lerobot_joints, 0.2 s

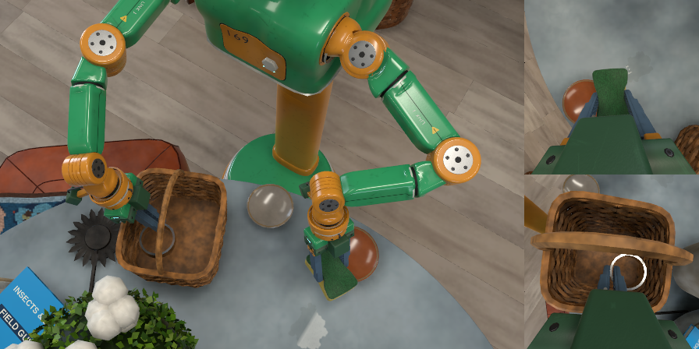R joints 89 8 -107 43 124 -72 -89, 444 -18 108, -11 35 -93, 89 44 6, 6. L joints 54 73 -70 126 -127 89 -64, 333 306 86, 21 27 -94, 88 -46 6, 47. Torso joints 775. Camera 599 330 1122, -32 -21 -92, -55 84 -1
{"right_j1.pos": 88.7, "right_j2.pos": 7.9, "right_j3.pos": -107.2, "right_j4.pos": 42.7, "right_j5.pos": 123.7, "right_j6.pos": -72.0, "right_j7.pos": -89.2, "right_grip.pos": 7, "left_j1.pos": 53.5, "left_j2.pos": 73.2, "left_j3.pos": -70.0, "left_j4.pos": 125.6, "left_j5.pos": -126.7, "left_j6.pos": 88.8, "left_j7.pos": -64.2, "left_grip.pos": 59, "t1.pos": 775.5}

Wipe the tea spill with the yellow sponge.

{"right_j1.pos": 83.2, "right_j2.pos": 5.1, "right_j3.pos": -106.8, "right_j4.pos": 37.7, "right_j5.pos": 121.9, "right_j6.pos": -69.1, "right_j7.pos": -92.0, "right_grip.pos": 0, "left_j1.pos": 53.5, "left_j2.pos": 73.2, "left_j3.pos": -70.0, "left_j4.pos": 125.6, "left_j5.pos": -126.7, "left_j6.pos": 88.8, "left_j7.pos": -64.2, "left_grip.pos": 58, "t1.pos": 775.5}
